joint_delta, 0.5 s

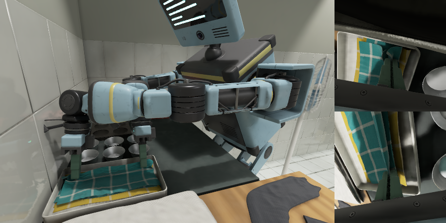R joints 115 9 -88 92 80 -68 95, 497 106 37, 9 38 -92, -19 -90 -39, 3. L joints 121 -4 -95 38 -103 88 -151, 691 65 36, 16 22 -96, -21 -94 -25, 2. Torso joints 317. Base. Camera 646 528 357, -46 -83 -30, -88 48 3

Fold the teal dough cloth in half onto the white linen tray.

R494504498502495505499502 L497492497489497498498498
